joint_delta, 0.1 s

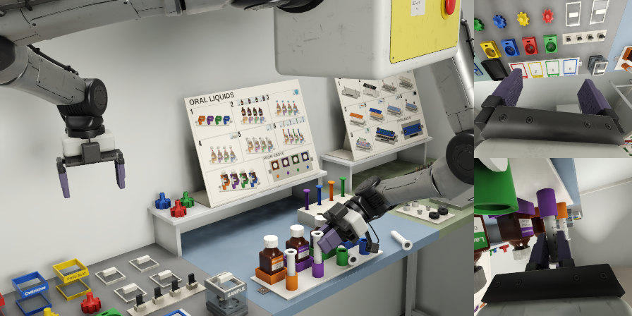R joints -30 -4 18 94 70 -71 71, 210 -187 937, 39 76 -52, -89 46 0, 16. L joints 80 46 -110 105 74 -66 36, 472 231 1159, 0 0 -100, -47 -88 0, 94. Torso joints 677. Base. Camera -389 795 1486, 63 -73 -28, -77 -64 -5

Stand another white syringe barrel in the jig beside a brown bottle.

R510502500471505507481484
